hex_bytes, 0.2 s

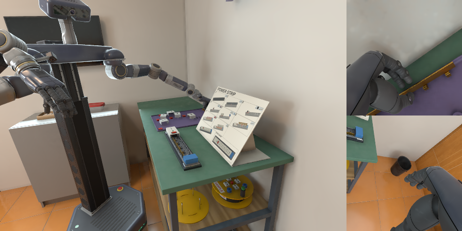R -377 141 521, 0 100 0, 94 0 -35, 96, tips 15 -12 123, 21 106 124, 4 106 125, -13 107 122, -28 104 102. L 258 426 1288, 15 99 4, -95 16 -25, 15, tips 15 -32 124, 24 -62 126, 6 -61 125, -10 -40 66, -21 -39 60. Base. Camera 454, -2 33 95, 100 6 0

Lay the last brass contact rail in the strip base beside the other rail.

8008008008008008000008008008008008008008008008008008008008008008007FD803827800800800D93800800800800800800800800800800800800800800800800800800
